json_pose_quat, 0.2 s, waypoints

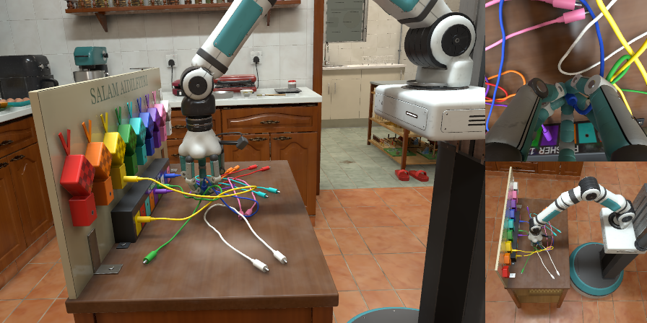R 621 65 868, 1 -4 -100, 91 42 -1, 6, tips 0 -9 145, 11 -7 144, 7 12 145, -4 9 145, -8 -1 142. Base. Camera 515 908 1184, 1 -96 -28, -100 0 -4
{"arm": {"position": [0.621, 0.065, 0.868], "rotation": [0.014, 0.538, 0.843, -0.017], "gripper": 0.006, "thumb": [0.000, -0.009, 0.145], "index": [0.011, -0.007, 0.144], "middle": [0.007, 0.012, 0.145], "ring": [-0.004, 0.009, 0.145], "little": [-0.008, -0.001, 0.142]}, "base": [0.000, 0.000, 0.000]}

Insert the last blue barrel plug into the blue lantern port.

{"arm": {"position": [0.621, 0.055, 0.908], "rotation": [0.093, 0.442, 0.892, 0.031], "gripper": 0.037, "thumb": [0.000, 0.022, 0.119], "index": [-0.026, 0.009, 0.105], "middle": [-0.016, -0.023, 0.105], "ring": [0.019, -0.025, 0.102], "little": [0.026, 0.008, 0.107]}}
